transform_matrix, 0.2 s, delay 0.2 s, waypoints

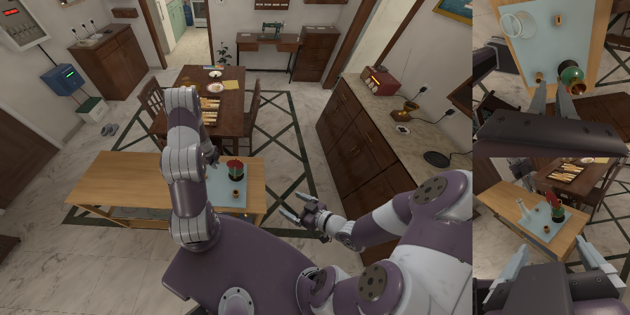R 309 -63 386, 34 75 -56, 92 -38 3, 94. L 395 352 277, 12 -15 -98, 99 8 11, 22. Base. Camera 8 33 1007, 53 26 -81, 44 -90 0
right matrix: 0.191 0.922 0.336 0.309 0.532 -0.385 0.754 -0.063 0.825 0.035 -0.564 0.386; gripper: 0.094
left matrix: -0.060 0.991 0.116 0.395 0.985 0.077 -0.153 0.352 -0.161 0.105 -0.981 0.277; gripper: 0.022
base: 0.000 0.000 0.000

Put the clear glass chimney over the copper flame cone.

right matrix: 0.190 0.922 0.337 0.309 0.532 -0.385 0.754 -0.062 0.825 0.036 -0.564 0.387
left matrix: 0.093 0.989 0.119 0.355 0.989 -0.105 0.102 0.366 0.113 0.108 -0.988 0.267
base: 0.001 0.000 0.000
